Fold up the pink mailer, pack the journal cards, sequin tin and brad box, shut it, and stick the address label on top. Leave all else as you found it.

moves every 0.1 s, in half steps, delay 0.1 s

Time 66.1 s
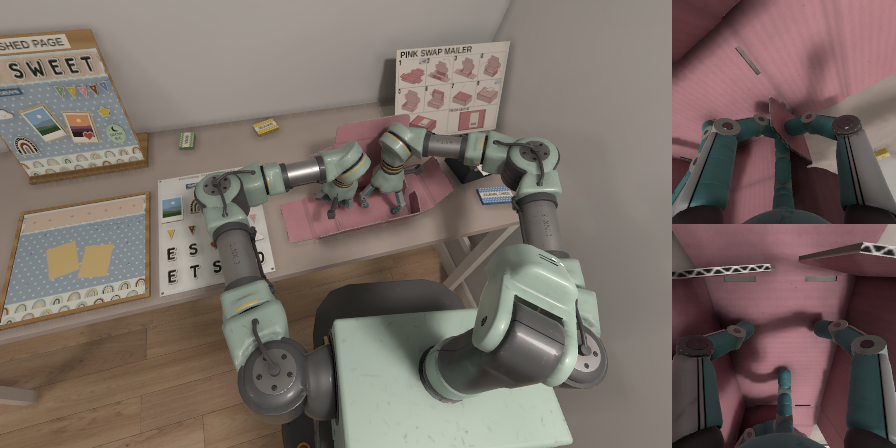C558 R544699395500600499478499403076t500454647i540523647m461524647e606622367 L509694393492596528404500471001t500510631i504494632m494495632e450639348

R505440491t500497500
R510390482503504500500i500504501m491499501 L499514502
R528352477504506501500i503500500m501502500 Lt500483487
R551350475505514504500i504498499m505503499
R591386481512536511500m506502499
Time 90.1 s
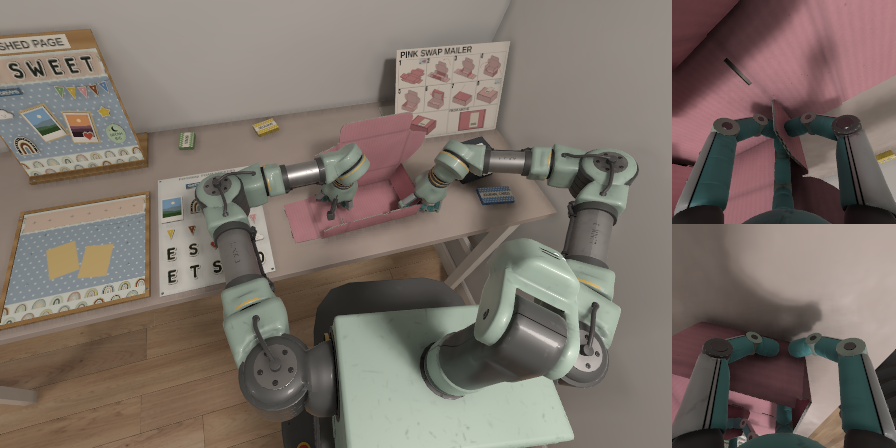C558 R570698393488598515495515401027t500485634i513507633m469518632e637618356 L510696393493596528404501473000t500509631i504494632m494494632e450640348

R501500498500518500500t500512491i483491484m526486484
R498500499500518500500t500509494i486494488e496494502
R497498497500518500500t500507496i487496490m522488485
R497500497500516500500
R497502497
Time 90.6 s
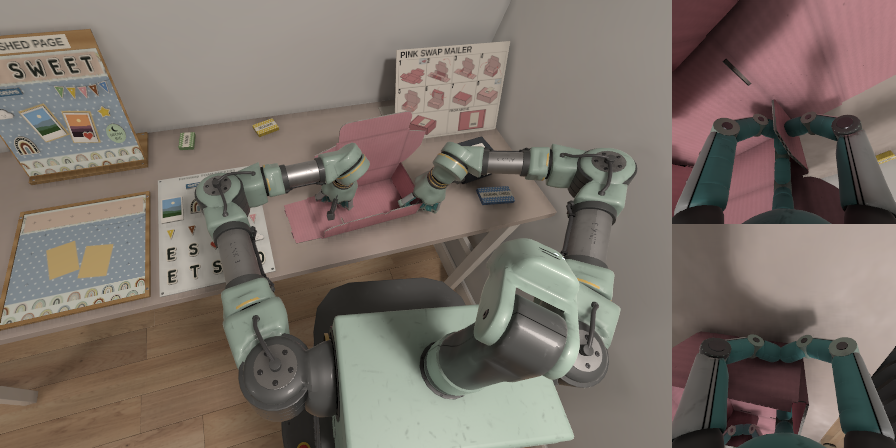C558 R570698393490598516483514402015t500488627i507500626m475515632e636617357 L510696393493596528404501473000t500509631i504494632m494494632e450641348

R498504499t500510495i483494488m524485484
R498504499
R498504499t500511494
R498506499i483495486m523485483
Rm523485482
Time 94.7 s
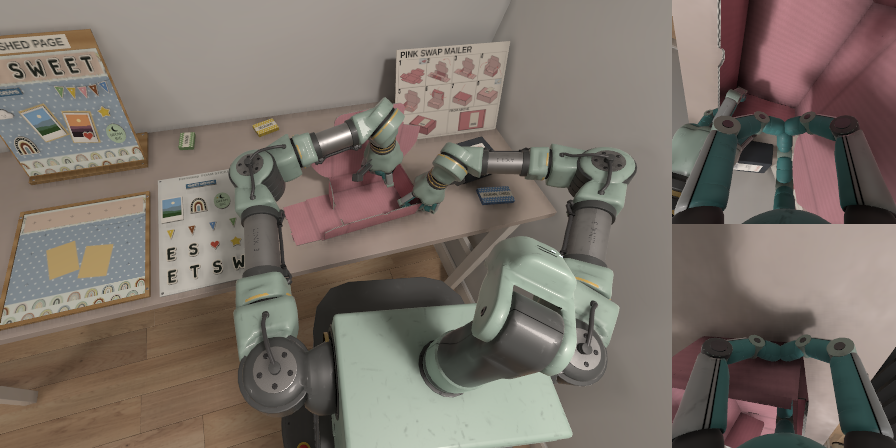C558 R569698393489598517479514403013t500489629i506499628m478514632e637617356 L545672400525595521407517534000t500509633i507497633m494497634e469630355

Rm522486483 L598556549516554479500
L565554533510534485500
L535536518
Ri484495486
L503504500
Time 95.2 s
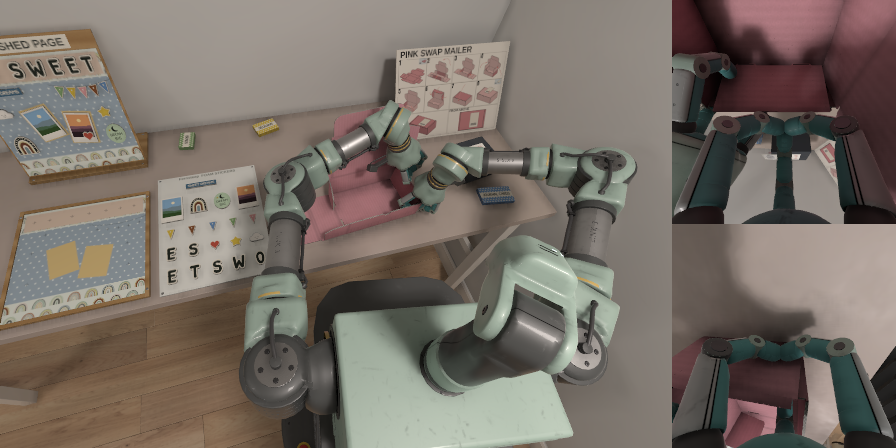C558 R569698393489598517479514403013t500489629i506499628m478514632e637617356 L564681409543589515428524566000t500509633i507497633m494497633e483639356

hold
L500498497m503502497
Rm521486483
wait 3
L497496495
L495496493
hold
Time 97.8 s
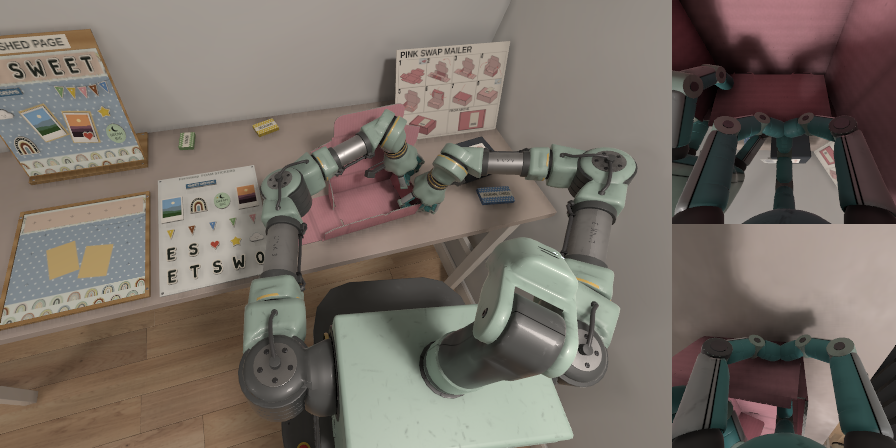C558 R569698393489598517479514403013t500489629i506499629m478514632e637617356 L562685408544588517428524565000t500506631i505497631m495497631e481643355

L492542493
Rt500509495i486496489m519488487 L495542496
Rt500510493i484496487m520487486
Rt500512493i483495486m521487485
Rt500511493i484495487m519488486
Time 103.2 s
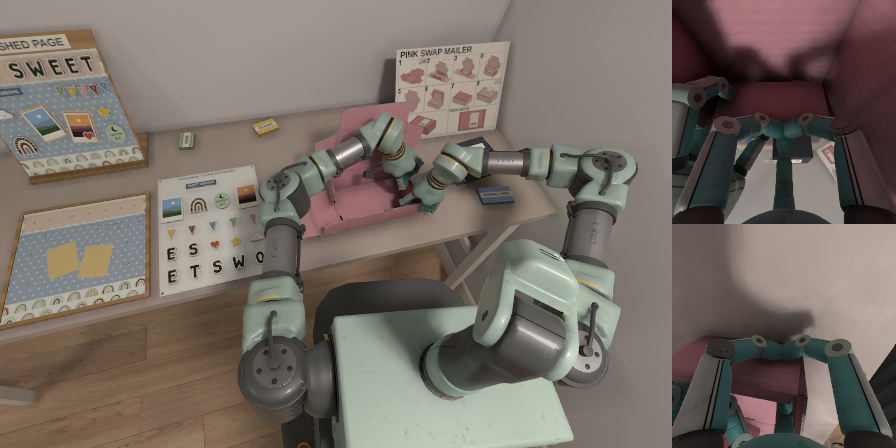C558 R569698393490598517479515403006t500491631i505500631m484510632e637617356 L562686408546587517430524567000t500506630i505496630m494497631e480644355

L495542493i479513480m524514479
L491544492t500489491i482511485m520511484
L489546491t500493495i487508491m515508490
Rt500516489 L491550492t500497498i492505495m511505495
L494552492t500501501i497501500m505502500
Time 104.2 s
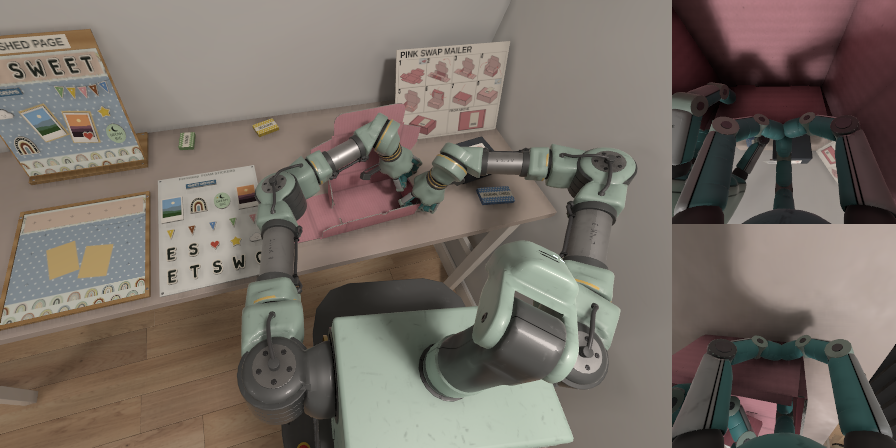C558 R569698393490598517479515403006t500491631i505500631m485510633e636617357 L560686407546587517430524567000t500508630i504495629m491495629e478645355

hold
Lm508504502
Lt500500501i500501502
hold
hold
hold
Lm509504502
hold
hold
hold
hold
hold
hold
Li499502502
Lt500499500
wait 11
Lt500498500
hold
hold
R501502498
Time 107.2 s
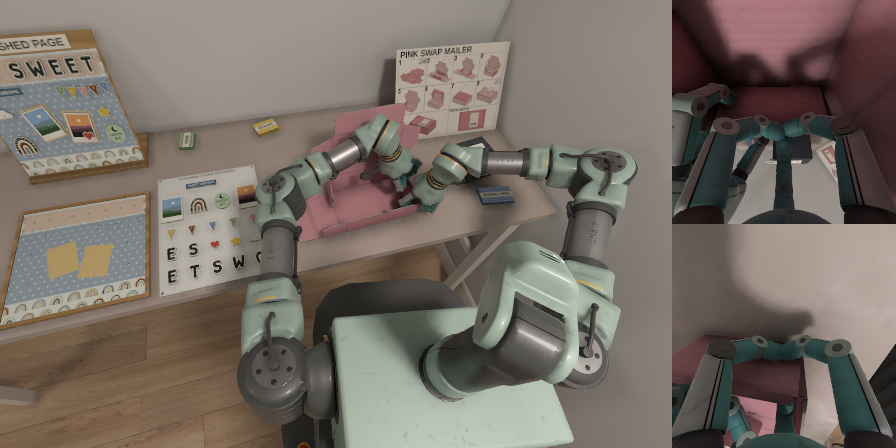C558 R569698393490598517479515403006t500491631i505500631m485510632e636617357 L560686407547587517430524567001t500508631i503495629m490494629e478645355

R501504498 L501550496
R501508498 L501552496
R501510498 L501554496
R501512498 L501556496
R501514498 L501558496
R501516498
Rm521487481 Li499503502
L501558496
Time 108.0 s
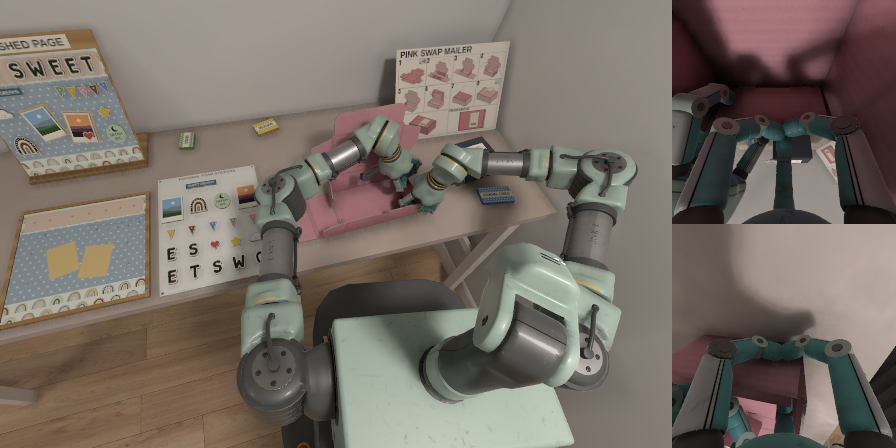C558 R569698393489598518479515403005t500491631i505500631m485510632e637618357 L560687407547587518430524567001t500508631i503495629m490494629e478646355

hold
hold
Rt500514489i479491481m519488484
Rt500512491i481492484m517489486
Rt500511492i483493486m515490488
Rt500510494i484494488m514491490
Rt500509494i485494489m513492491
Rm512492491
Rt500508495i486495491m512493492
Rm511493492
Ri487495491
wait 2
R502514501t500512492i482493485m516490488
R502516501t500515488i478490479m520488483
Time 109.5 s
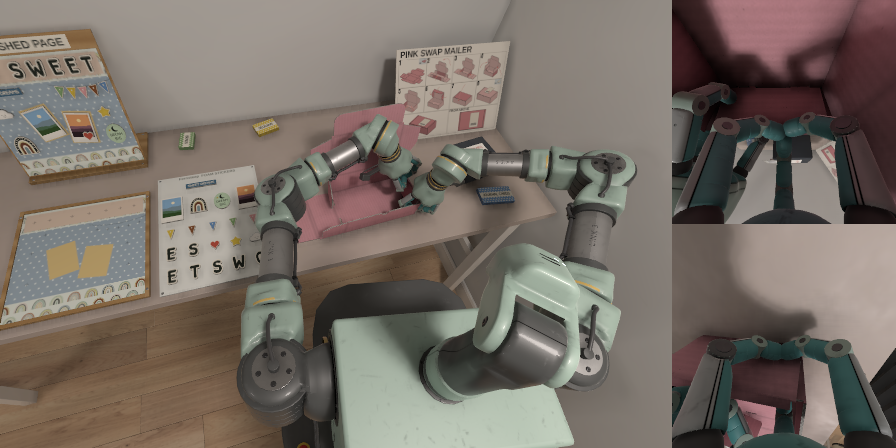C558 R569698392489598518479515403006t500491631i505500631m485509631e636618357 L560687407547586518430524567001t500508631i503495629m490494629e478646355

R502518501t500516488m521488483
R500520500
R500524500 L501560496
R500530500
R501536498 L501562496
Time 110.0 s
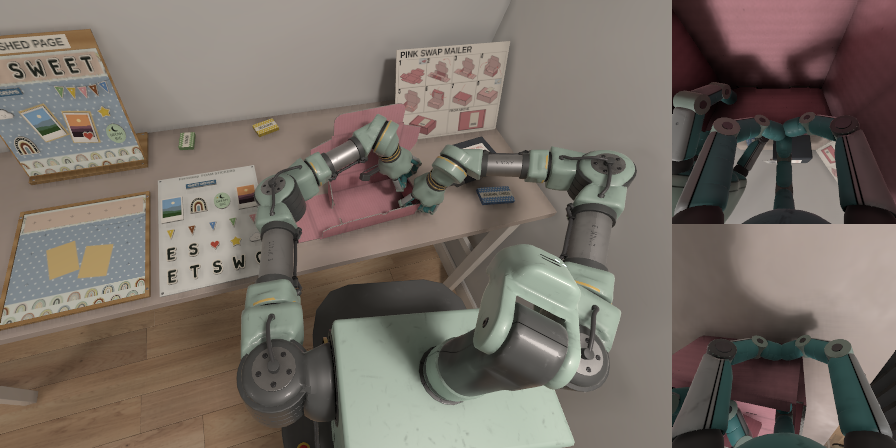C558 R569699392489598518479515403005t500491631i505500631m485509630e636619357 L560687407547586518430524567001t500508631i503495629m490494629e478646355

R503542500 L503564497
R503546500
R503548500m520489485 L503566497
hold
hold
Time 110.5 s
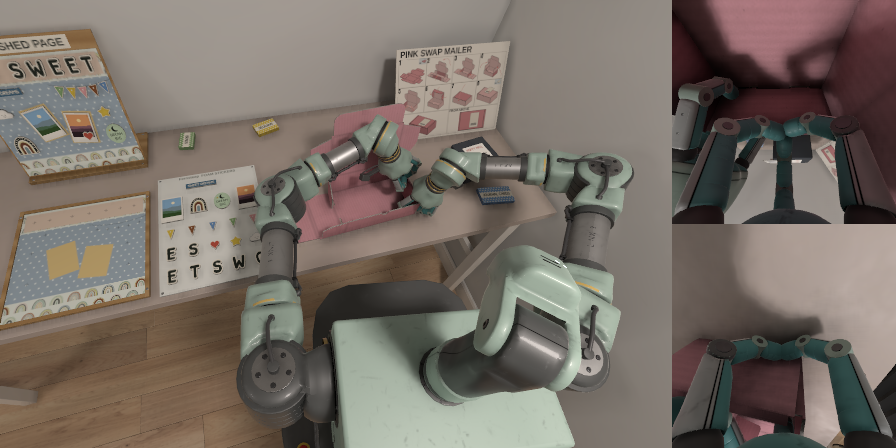C558 R569701393489598518479516403005t500491631i505500631m485508630e637621357 L560687407547586518430524567001t500508631i503495629m489494629e478646355

hold
hold
R500526500t500512492i482492485m516491490
R500524500t500504498i493497496m506497498
R500522500t500499500i501500500m500500501
R502518501t500498500i501501500m499501501 Li500502502
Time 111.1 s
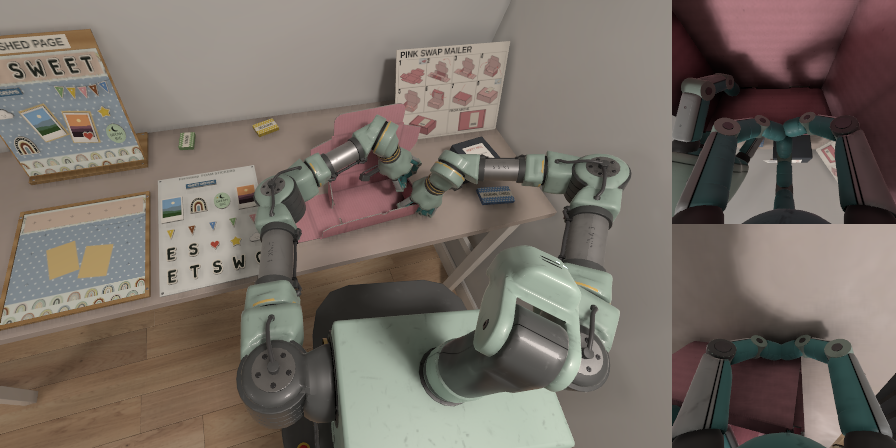C558 R569703392489598518479516403006t500490631i505499631m485507629e636621357 L560687407547586518430524567001t500508631i503495629m489494629e478646355

R502512501
L500564497
hold
R503510503i501502501
hold
Rm500501501
Ri501502502
R503510500
R503502500t500494500i511509502m494504502
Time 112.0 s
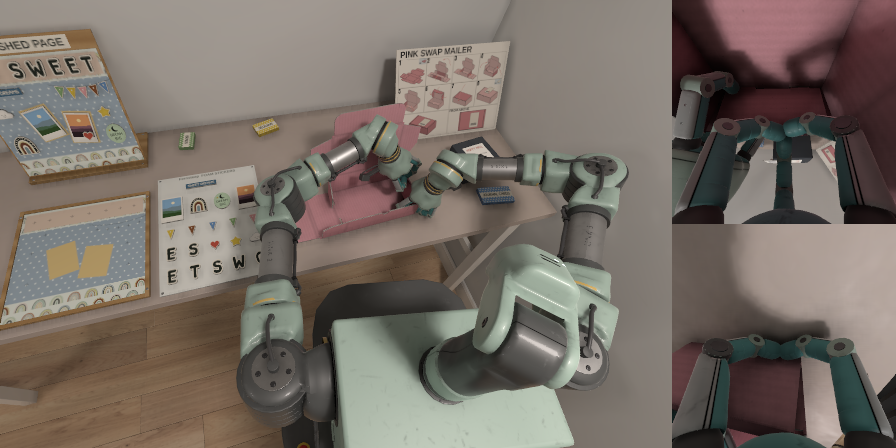C558 R569703392490598517480515403008t500488631i506500630m484509629e636621358 L560687407547586518430524567001t500508631i502495629m489494629e478646355

R503490500t500494501i514512503m491506504
R502466501492498501500t500495501i514514503m491507504
R497432500475494502500i511511503m493506504
R494404500462492504500i503503501m499501501
R493388499454494507500t500499500i497497499m504497499
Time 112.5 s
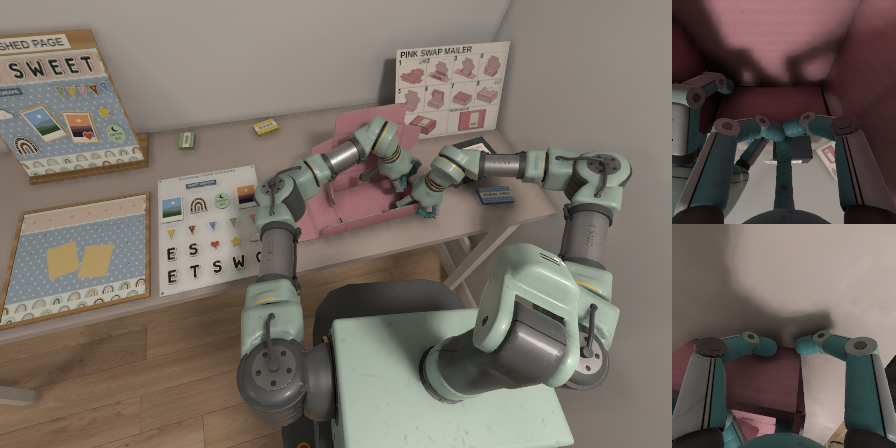C558 R569699392490599513480511403032t500482632i520513633m475515633e636619357 L560687407547586518430524567001t500508631i502495629m489494629e478646355

R494404498461496508500t500505500m502498499
R493436499472498507500t500504500i495496499m505496499
R491470498485498505500i496497500m505497500 Li500503502
R493490499492498503500t500503500i496497500
R493500499495500503500t500503500i496497500m505497500
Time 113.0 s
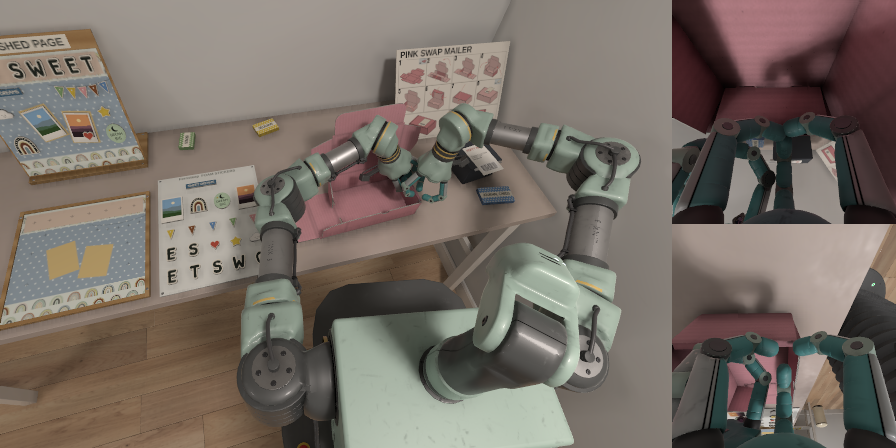C558 R567683391485598490484487402022t500485633i516510633m479512633e632612358 L560687407547586518430524567001t500508631i503495629m489494629e478646355

R493502499496500505500t500503500i496497500m505497500
R494502500t500504500i496498500m505497500
Rt500504500i495498500m505497500
Rt500505500i495498500m505497500
Rt500505500i495497500m505497500
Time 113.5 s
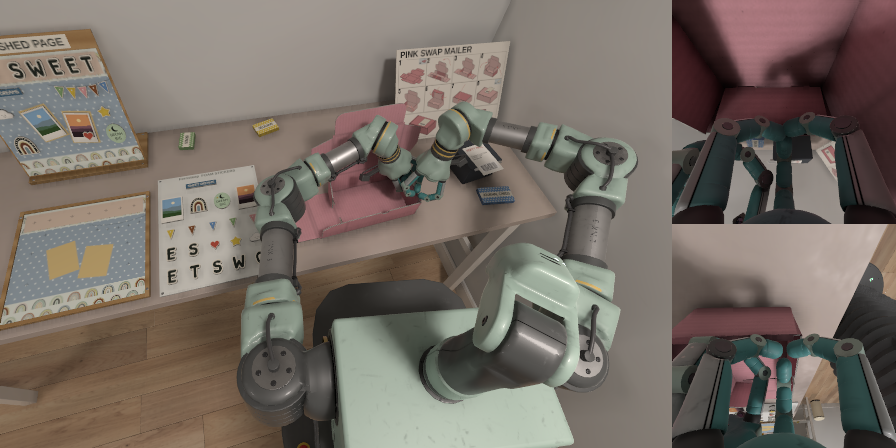C558 R566682390483598487484485402009t500490633i510506633m486508633e632612358 L560687407547586518430524567001t500508631i503495629m489494629e478646355

Rt500504500i496497500m505497500
Ri496497499m505497499
Rm505497499
Rt500503498m502499498
R502502504t500505497i495497496m503498497
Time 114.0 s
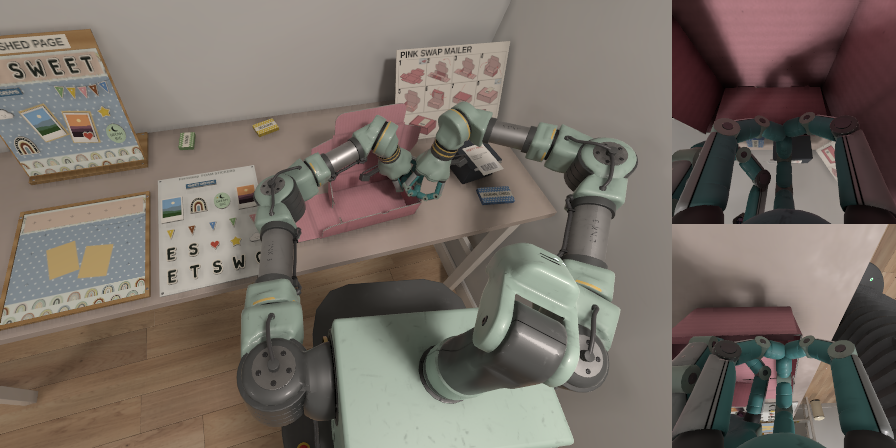C558 R566682390483598487484485402000t500493634i507504634m492504633e632612358 L560687407547586518430524567001t500508631i503495629m489494629e478646355

R503504505m503498497
R505506507
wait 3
R502500501t500503497
hold
Rt500501498i497498497m502499498
R505500504503500500500t500494499i504502498m496502499
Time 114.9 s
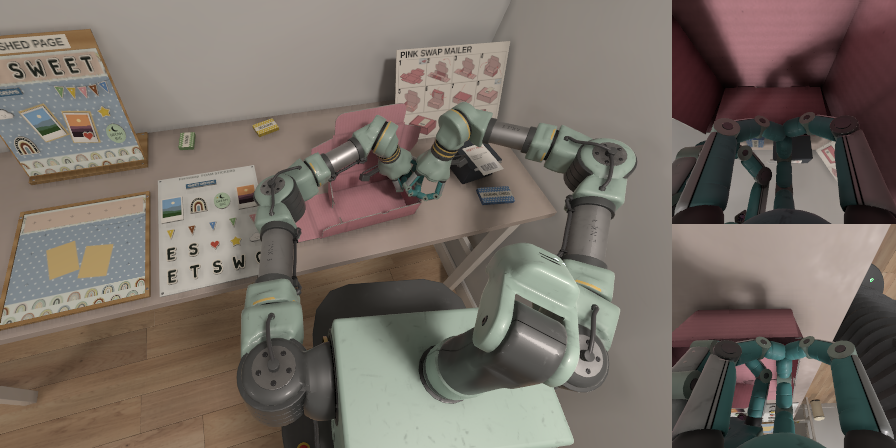C558 R566683391483598487484485402000t500494633i506505634m493504633e632613358 L560687407547586518430524567001t500508631i503495629m489494629e478646355

R506500505506500500500t500486500i511506499m490506500
R509500505508500499500t500483501i514507499m488507500
R509500505510500501500t500488500i511506500
R509500505510502501500t500495499
R509500505510502501500t500500499i502500500
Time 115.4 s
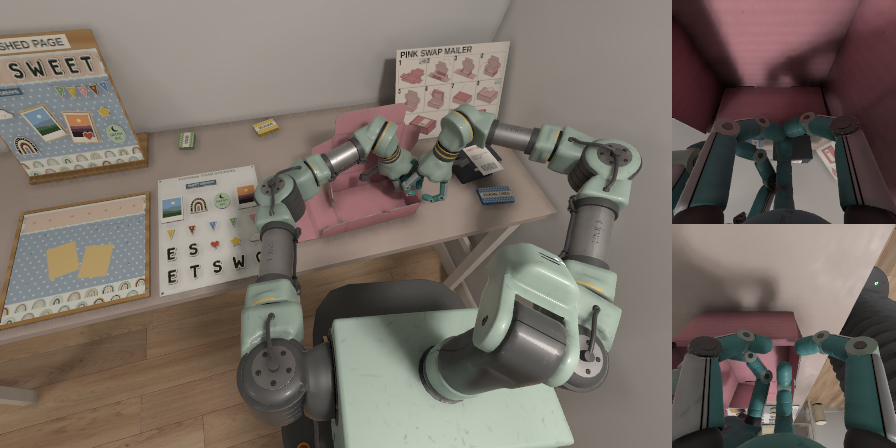C558 R567683391483598492484489402029t500477633i519512632m481511632e633612357 L560687407547586518430524567001t500508631i503495629m489494629e478646355

R509500505510502501500
R507518504511500499500
R505552504515500495500
R503586503516500490500
R500600503515502486500e480538517
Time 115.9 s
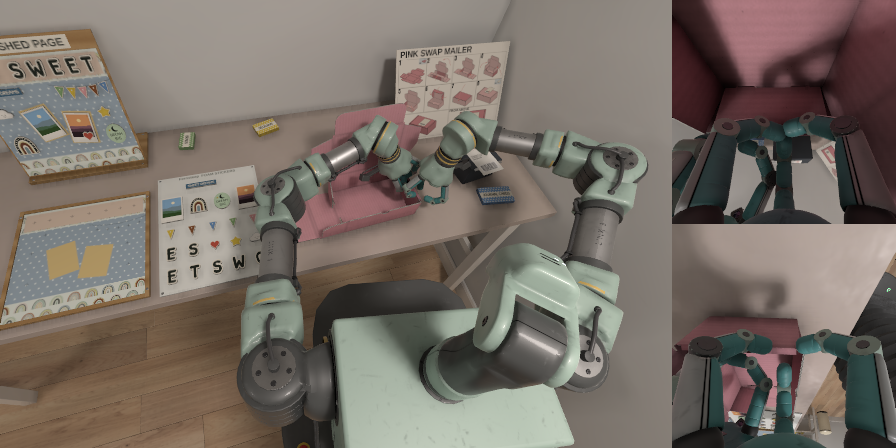C558 R569685392484599499483496401030t500477632i520511632m480512632e636613356 L560687407547586518430524567001t500508631i503495629m489494629e478646355

R500586503511502488500t500505500i496498500m504498500e478530516
R500556503 L501560496
Rt500505500i496498500m504498500 L501558496
Rt500503500i496498500m504497500 L501556496
R502502501t500503500i496498500m499500500
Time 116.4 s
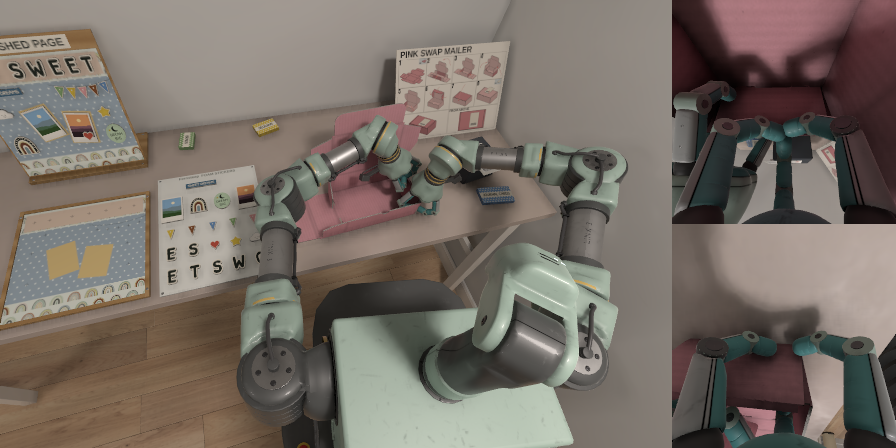C558 R569700392490599506482505402021t500483632i516509632m483510632e633618358 L560687407547586518430524567001t500508631i503495629m489494629e478646355

Rt500503500i496498500m499500500 L501554496
Rt500504500i496498500 L501552496
Rt500504500i496498500 L501550496
Rt500504500i496498500
Rt500505500i498499500 L501548496
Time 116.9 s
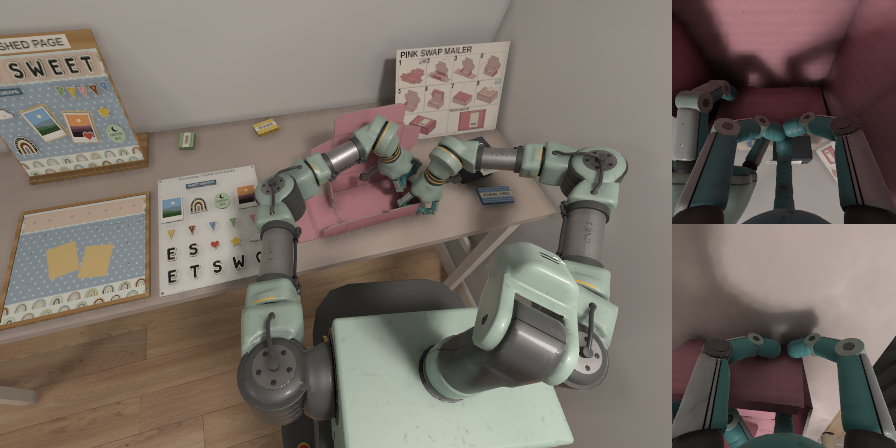C558 R569700392491599506482505402014t500487633i511506633m482510633e633618358 L560687407547587518430524567001t500508631i503495629m489494629e478646355

Ri501501500 L501546496
Rt500506499
Rt500506499 L501544496
Rt500504499i499500500
Rt500507494i491495494m509495494
Rt500513488i484490486m517490487
Rt500518483i480488480m523486480
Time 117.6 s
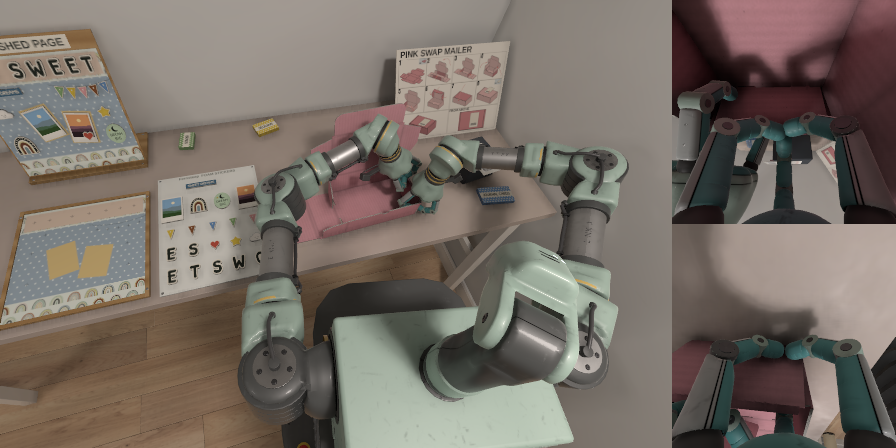C558 R569700393491599507482505402009t500491634i508504630m483511632e634618358 L560687407546587517430524567001t500508631i503495629m490494629e478646355

Rt500517485i483491484m522486482
Rt500518485i482491484m523486482
R498498499 L501544496
R501500498 L501540496
R503500500 L500538497
Rm523486481 L500536497
R504500501 L500534497
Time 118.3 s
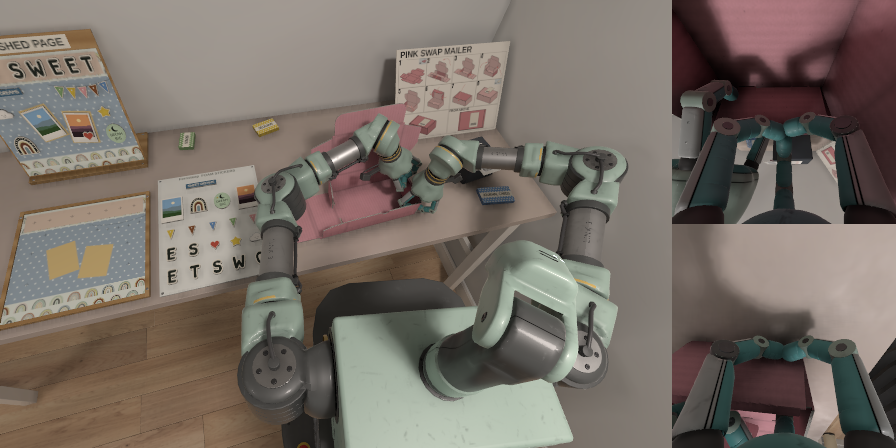C558 R569700393491599507482505402007t500492633i506502630m483511632e634618358 L560687407546587517430524567001t500508632i503495630m490494630e478645355

Rt500518485i482490482 L501532496
R504498498 L498528496
L498526496
Rm522486481 L500524497
L501522496m508503500
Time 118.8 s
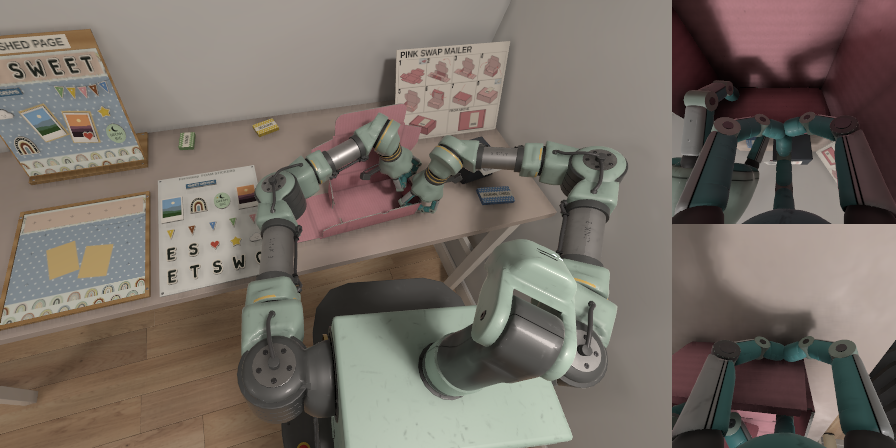C558 R569700393491599507482505402005t500494632i506503630m485510632e634618358 L560687407546587517430524567000t500508632i504496631m491495631e478645355

hold
hold
L498530496
L498536496
L498542496
L498548496i499502500
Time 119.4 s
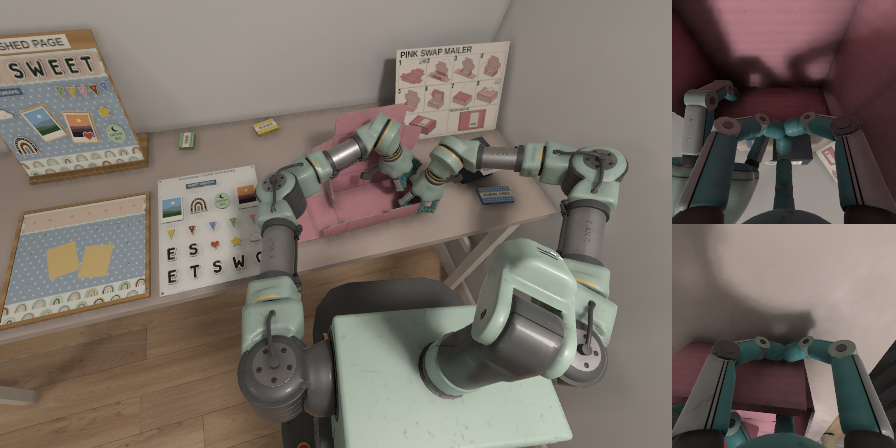C558 R570700393491599507482505402005t500494632i506503630m485510632e634618358 L560686407546587517430524567000t500508632i504496631m492495631e478645355

L498554496
L498558496
L498558496m508503500
Ri482490482
Lt500499500
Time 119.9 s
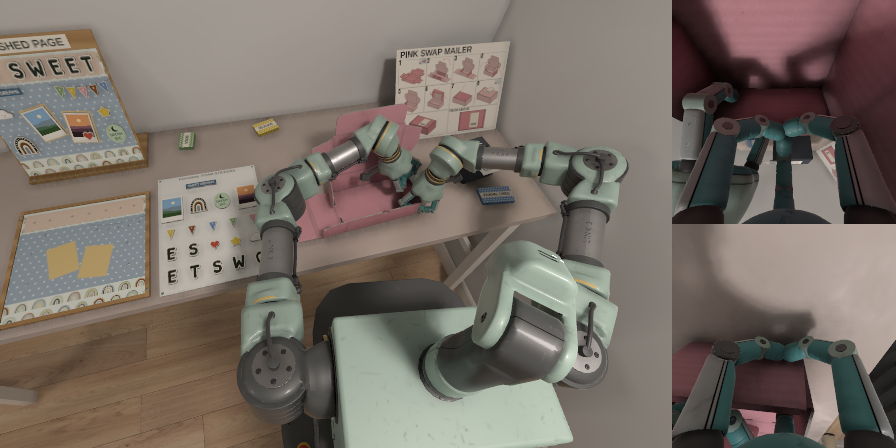C558 R570700393491599507482505402005t500494632i506503630m485510632e634618358 L560687407547587518430524567001t500508631i503495630m490494630e478646355

hold
hold
hold
R502500501500500500500
hold
hold
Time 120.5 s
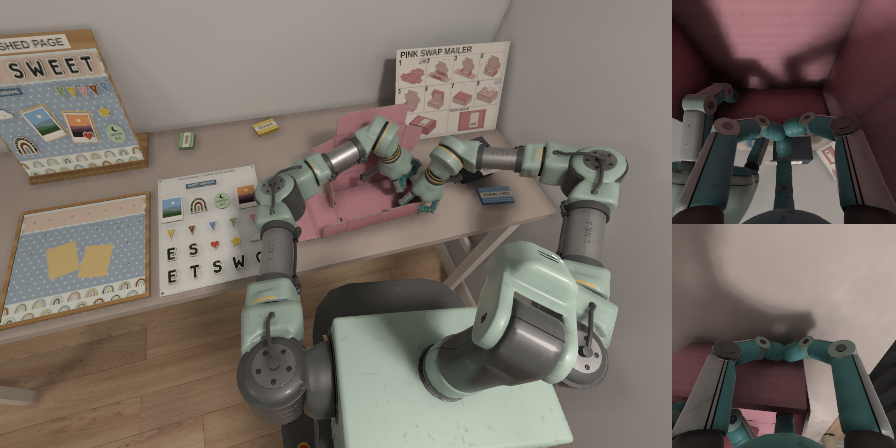C558 R570700393491599507482505402004t500494632i506503630m485510633e634618358 L560687407547587518430524567001t500508631i503495629m490494629e478646355

hold
R502500501
hold
hold
Rt500515486
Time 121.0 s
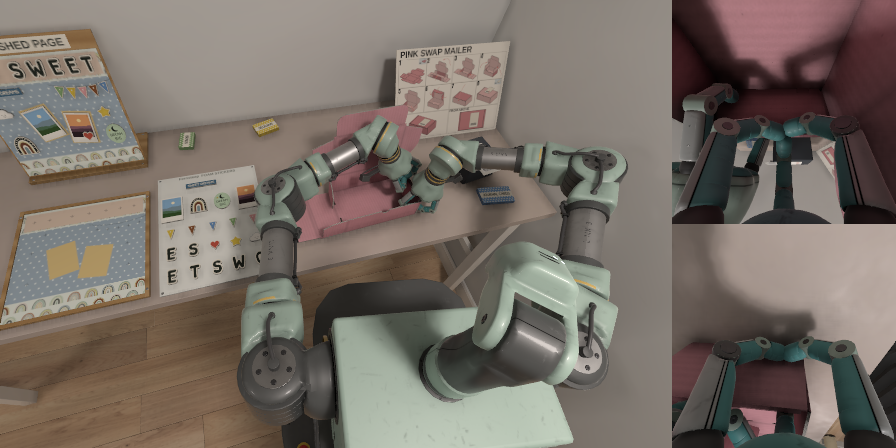C558 R570700393491599507482506402004t500494632i506504630m485511633e633618358 L560688407547587518430524567001t500508631i503495629m490494629e478646355

Ri483490482
Rt500507494i491496492m512492491 L501546496
R500498497t500498500i501502500m501500500 L501538496
R500496497499498502500t500496500i502503500m499501500 L503528497
R500496497t500495500i504504500m498501500 L503518497
Rt500495500i504504501m497502500 L503494497
R500496497t500489500i508505501m494503499 L500458494
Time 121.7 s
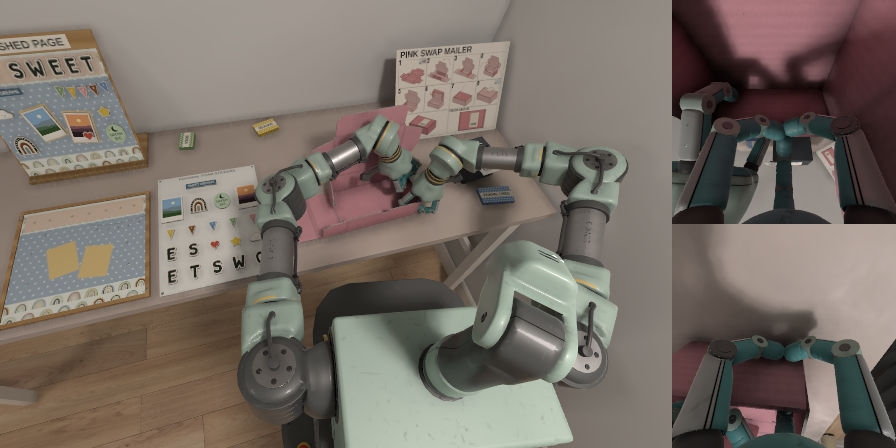C558 R570700393491599507483505402010t500490632i508506630m483512634e634618358 L560687407546587517430524567000t500508632i503496630m491495630e478645355

R498496499t500484501i513507502m489505501 L486434488496498510500t500500499i501501501m505502501
Rt500487500m492503499 L466420475494498516500t500509501i509495501m495496501
R497476495t500494500m496501499 L438428459490496526500t500518500i518489501m484489500
R497448495t500494500i507503501m496501501 L414450446485494535500t500520502i520488501m481488500
R495418496t500494501i507503501m495503505 L401466440483492541500i514492500
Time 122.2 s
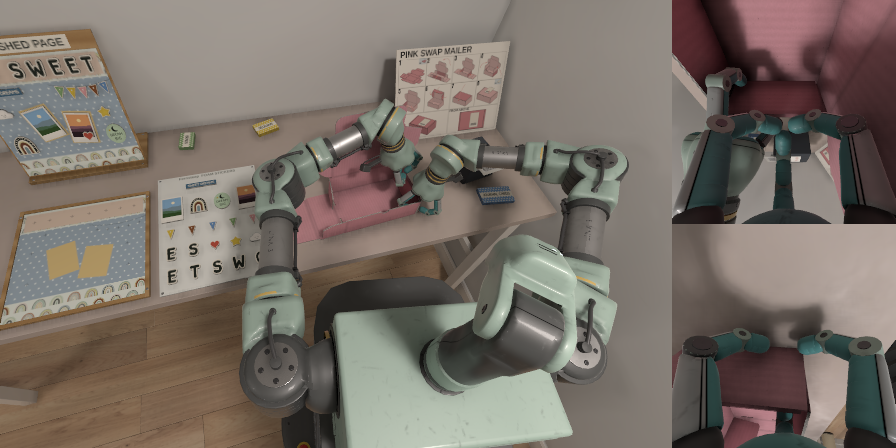C558 R570699393490599506483505402039t500474632i521513632m474516633e634618358 L556678405539591514427521565016t500518633i513492633m488492633e477635356

R497402497t500492505i510505507m491505510 L394474439480492544500m493496500
R500398497t500493506m495503506 L394478439482492542500t500501500m497499500
R500402497t500496504m499500501 L398478440482494542500t500500499
R500416497t500497502 L414482449485494535500t500499498i499501500m500501500
R497442497 L441486464490496526500m500501500
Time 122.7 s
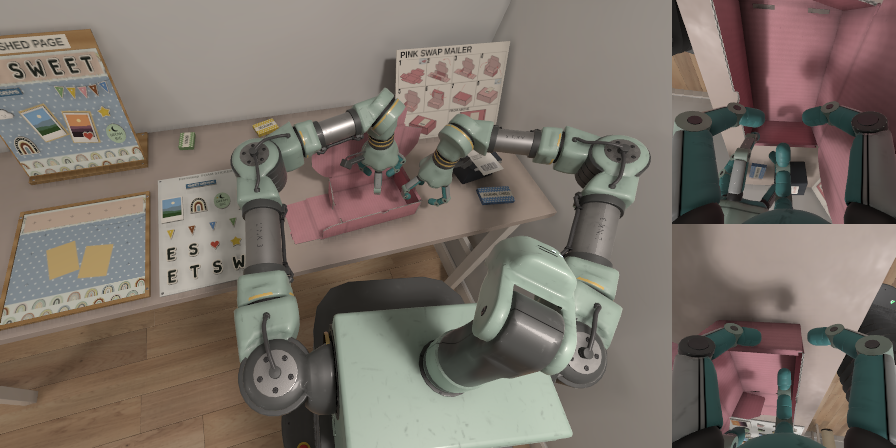C558 R570682393490599507483505402059t500464638i532519639m466520641e635608355 L536672393512599504420507559046t500531634i527484633m474484633e469621354

R497468497t500500499 L467492479
R498486499t500501499
Rt500500501
L497498497
Rt500499501
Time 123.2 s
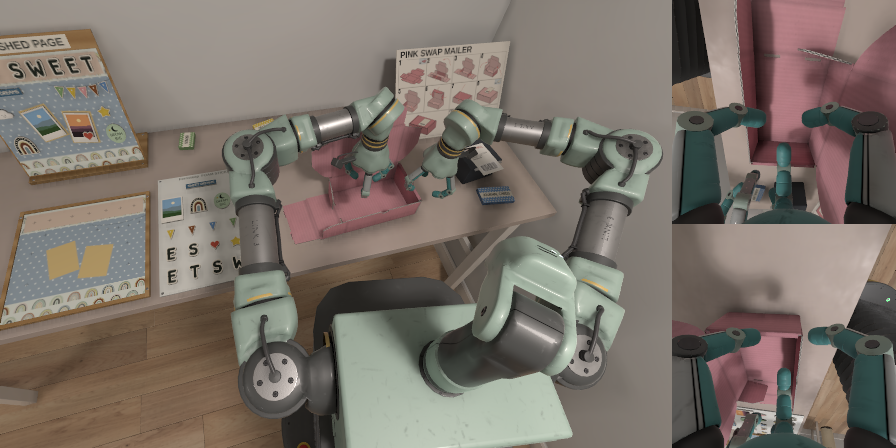C558 R569675393490599506483505402059t500463639i533519639m467519639e635604354 L528671389500600500418500558044t500530632i526485633m474485633e467616353

hold
hold
hold
R498498496
R495496493
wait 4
B498498504
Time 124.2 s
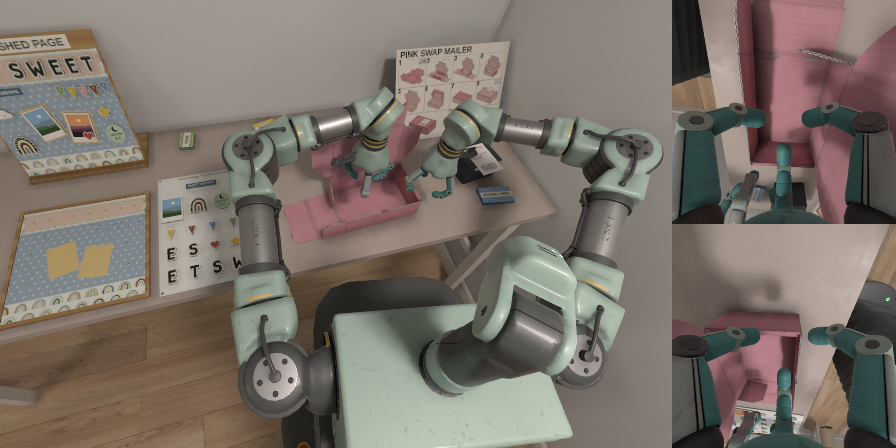C558 R569675392490599506483505402060t500462640i533519639m467519639e635604354 L528671389500600500418500558044t500530632i526485633m474485633e467616353

B491493516
B482484535
R502494491500500500500 B473476552
B467471563
B465469566
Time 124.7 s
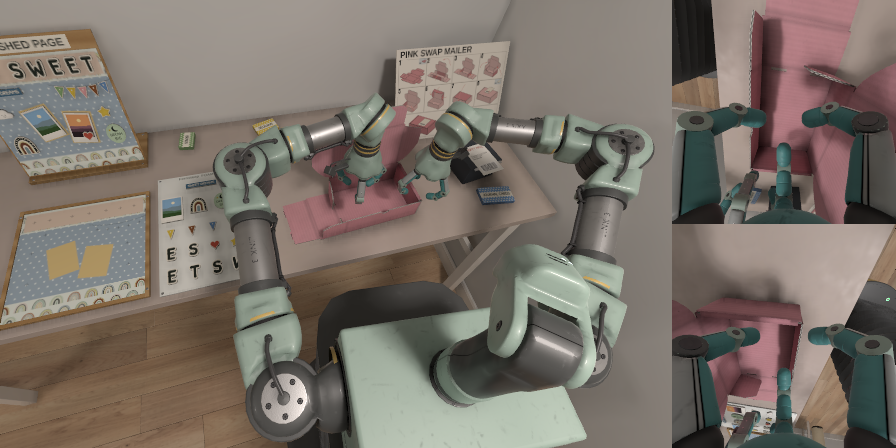C558 R563675389490599505491504400060t500462640i533519639m467519639e633604356 L522671382500600500414500551044t500530632i526485633m474485633e465616341

R501498498 B468471561
B475477549
B485487530
hold
hold
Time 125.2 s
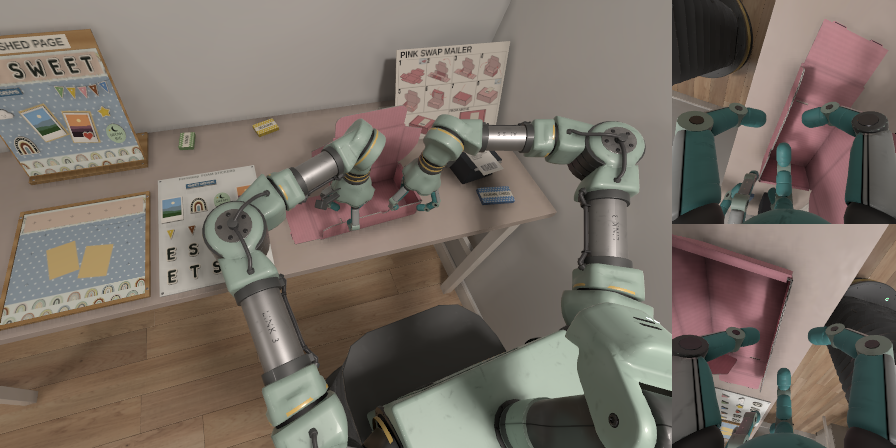C558 R555674378489599503510505401060t500462640i533519639m467519639e628604359 L516671364500600501406499534044t500530632i526485633m474485633e466616314

hold
hold
hold
hold
hold
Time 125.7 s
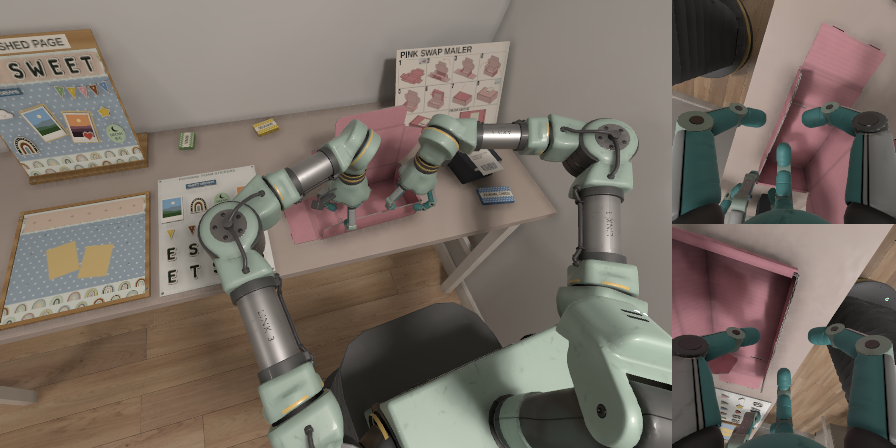C558 R554675379489599503510504401060t500462640i533519639m467519639e628604360 L515671364500600500406500534044t500530632i526485633m474485633e466616314

hold
hold
hold
hold
hold
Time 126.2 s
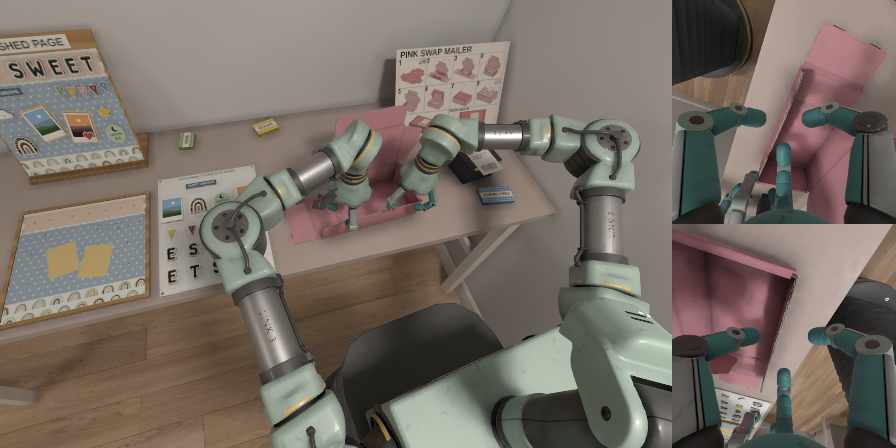C558 R554675379489599503510504401060t500462640i533519639m467519639e628604359 L515671364500600500406500534044t500530632i526485633m474485633e466616314

hold
R490496536497516495500t500499502i502501503m498501503 L516502503503464500500
R481498576494532489500t500493507i507504507m493504507 L530510511503428500500
R473502604493544483500 L535524512503398500500
R474512602493546483500t500495504 L525540508503386500500
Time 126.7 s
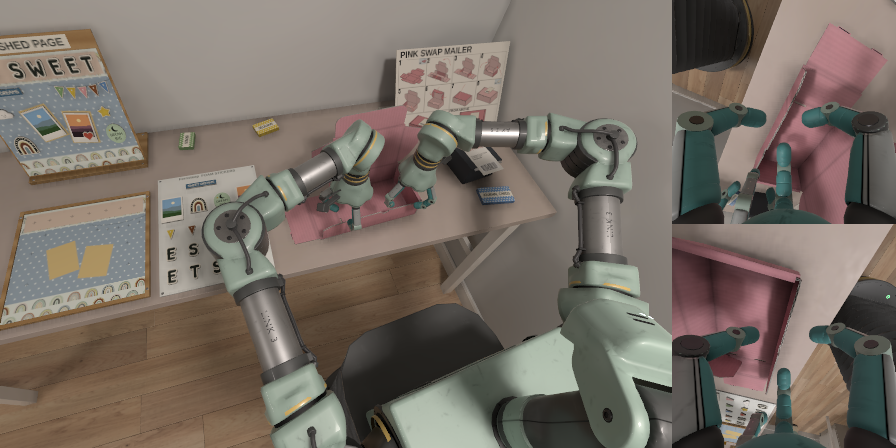C558 R553674383491600502504503400066t500460643i536521643m464521643e624604360 L517671365500600501402500520044t500530632i526485633m474485633e467617314

R481536576496534486500t500498501 L511554502504380498500
R488562548 L504560498505380497500
R494590522 L501546496504410498500
R498606506 L501526496503446500500
R500600500 L500508497
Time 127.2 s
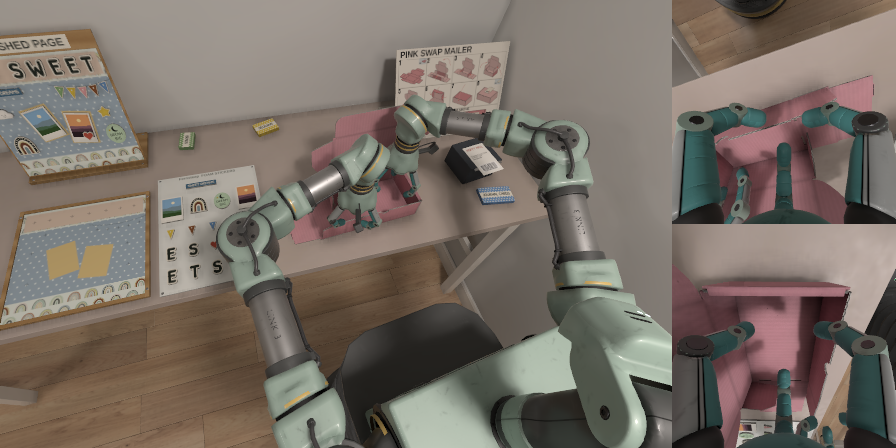C558 R550683398500600500483500401076t500454647i540523646m460523646e610610363 L520681366499600503416501446044t500530632i526485633m474485633e470628316

R500582497
R500564497
R498552496
R500536497
hold
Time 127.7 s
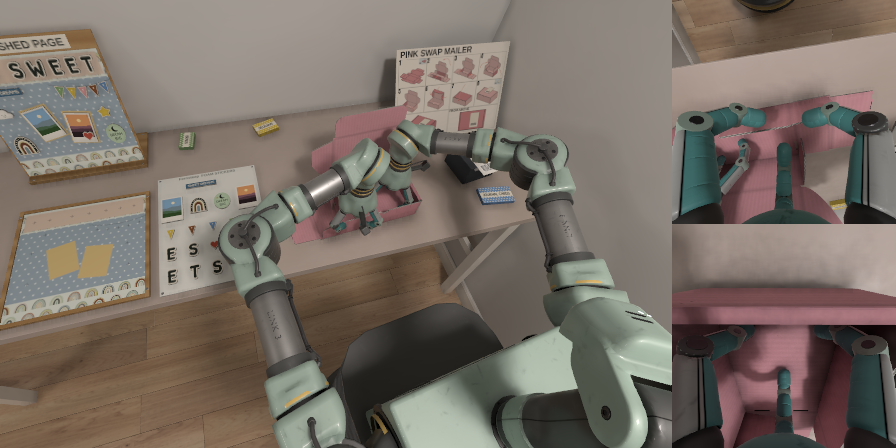C558 R550699398500600500483500402076t500454647i541523646m461523646e609619365 L520683366498600503421501438044t500530632i526485633m474485633e470630317

hold
Ri499500502
Ri498500502m498501502
Rm498500502
hold
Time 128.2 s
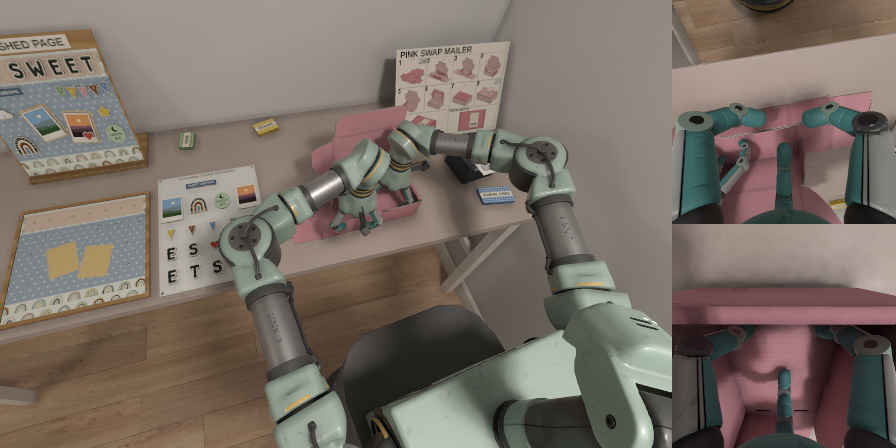C558 R550699398500600500482500402076t500454646i541523645m461523646e608620365 L520683366498600503421501438044t500530632i526485633m474485633e470630317

Rt500499501i498500503
L500500503
Ri497500503 L499500504
Rm497500502
Ri497500502
hold
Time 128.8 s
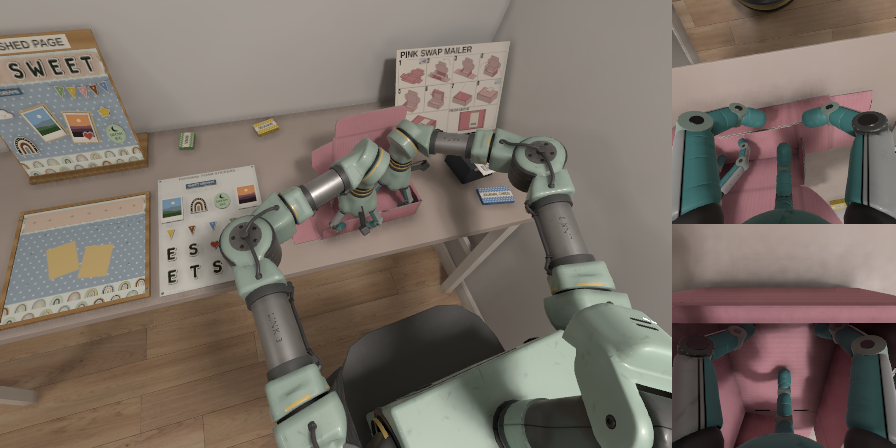C558 R550699398500600499483500402076t500454647i541523647m461523646e608620365 L520683366498600503421501438044t500530632i526485633m474485633e470630317

Rm496501502
Rt500499500
L499512502
L497536503
Ri496500502m495501502 L496556502500506500500
L494564500500518500500
L491552498500546500500
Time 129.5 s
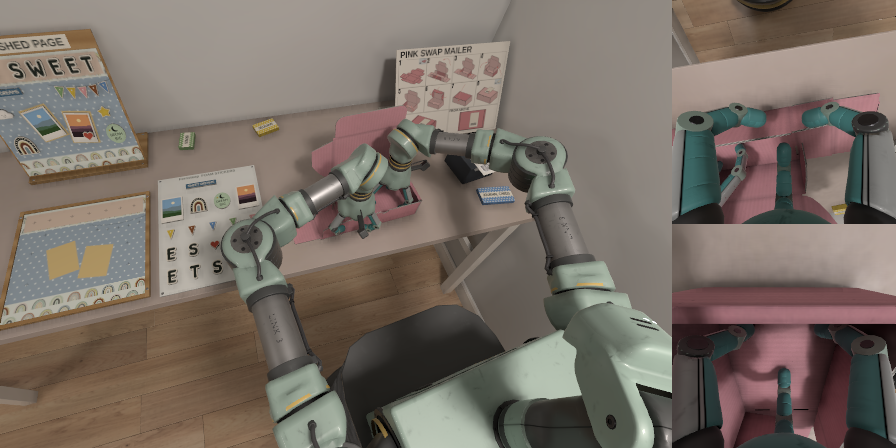C558 R550698398500600499483499402076t500454647i541523647m461523647e608620365 L520688366498600503420501439044t500530632i526485633m474485633e470633317

Rt500499500 L488534492499582502500
Ri496500501m494501501 L483516495499614504500
L475504504499634504500
L473500519499640504500t500499500i499500500m501500500
Rm494502501 L474498530498642506500
